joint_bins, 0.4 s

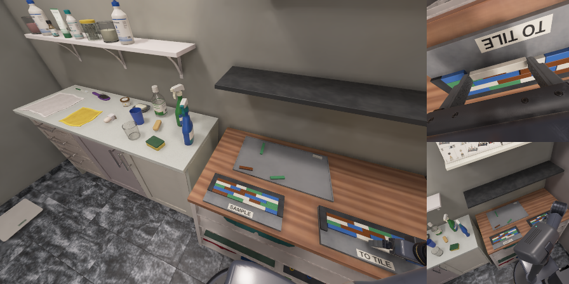R joints 51 43 95 30 33 -76, 406 -331 867, 34 1 -94, -2 100 0, 98. Torso joints 505. Base. Camera 16 186 1535, 67 29 -68, 40 -92 0

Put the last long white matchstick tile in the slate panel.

127 134 127 132 123 124 205 128 128 128 128
